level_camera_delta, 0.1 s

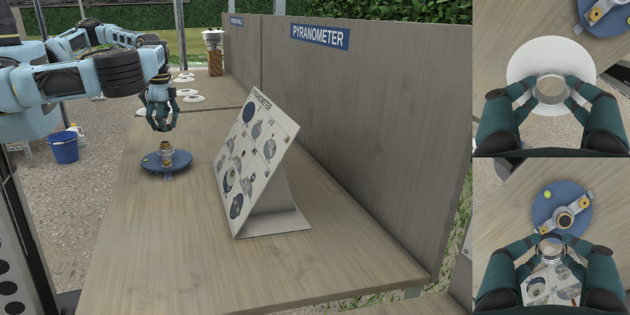R -239 335 1022, -1 100 -1, 40 2 91, 29, tips 19 -22 130, 19 23 130, -19 23 130, -19 -23 130. L -319 332 1274, 0 100 0, -55 0 -84, 40, tips 20 28 130, 19 -28 131, -19 -28 131, -19 28 131. Base. Camera 498, -1 41 91, 100 3 0

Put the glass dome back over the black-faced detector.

R488495534500483500485t499523491i500463481m500463480r500536482 L500500500500500500485t499475491i494538483m494538481r494462483 B500500500
